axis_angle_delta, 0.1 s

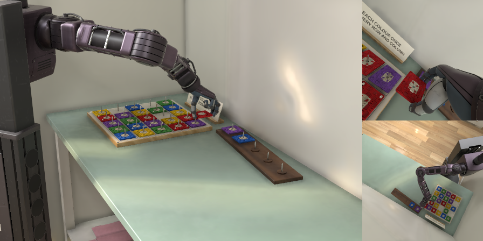R 343 -501 80, 0 0 -100, 76 -65 0, 55, tips 13 5 104, 20 72 105, 6 72 105, -8 34 50, -18 34 45. Base. Camera -1325 -1217 717, 85 41 -34, 43 -90 -1

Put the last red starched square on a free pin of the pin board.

position: 0.7 3.1 0.0; rotation: 0.01 0.00 1.00 9.5; gripper: 4.0; thumb: 0.0 0.7 0.0; index: 0.0 -0.3 0.0; middle: 0.0 -0.3 0.0; ring: 0.0 -0.1 0.1; little: 0.0 0.0 0.0
